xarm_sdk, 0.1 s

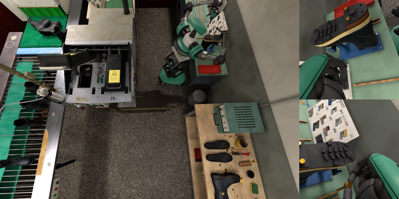R 425 -129 1148, 0 -1 -100, 91 42 0, 3, tips 18 32 106, 19 56 108, 7 45 62, -10 43 56, -22 42 51. L 492 241 1125, -1 24 -97, -2 97 24, 71, tips 15 12 123, 15 -104 124, 6 -43 74, -10 -40 66, -21 -39 59. Base. Camera -930 -908 2448, 11 25 -96, 93 -38 1
right.set_servo_cartesian([425.0, -129.5, 1147.7, -179.8, 0.2, 114.6])
right.set_gripper_position(31)
right.move_thumb(17.5, 31.9, 106.1)
right.move_index(18.6, 56.1, 107.6)
right.move_middle(6.8, 44.7, 62.4)
right.move_ring(-10.1, 43.2, 55.8)
right.move_little(-22.0, 42.0, 50.6)
left.set_servo_cartesian([492.1, 241.0, 1125.0, 166.1, -0.2, -179.0])
left.set_gripper_position(627)
left.move_thumb(14.9, 12.0, 122.9)
left.move_index(15.1, -104.1, 124.2)
left.move_middle(6.1, -43.5, 74.5)
left.move_ring(-9.9, -39.9, 65.7)
left.move_little(-21.2, -39.0, 59.3)
base.move(0.0, 0.0, 0.0)

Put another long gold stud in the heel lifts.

right.set_servo_cartesian([407.3, -75.0, 1142.3, -179.8, 0.0, 114.7])
right.set_gripper_position(0)
right.move_thumb(17.0, 33.7, 104.5)
right.move_index(19.4, 49.6, 103.6)
right.move_middle(6.8, 44.7, 62.3)
right.move_ring(-10.2, 43.4, 55.7)
right.move_little(-21.6, 42.0, 50.5)
left.set_servo_cartesian([492.4, 240.8, 1125.0, 166.1, -0.2, -179.0])
left.move_thumb(14.8, 12.2, 122.9)
left.move_index(15.8, -105.3, 123.9)
left.move_middle(6.0, -43.5, 74.4)
left.move_ring(-10.0, -40.0, 65.9)
left.move_little(-21.0, -39.6, 58.5)
base.move(0.0, 0.1, 0.0)
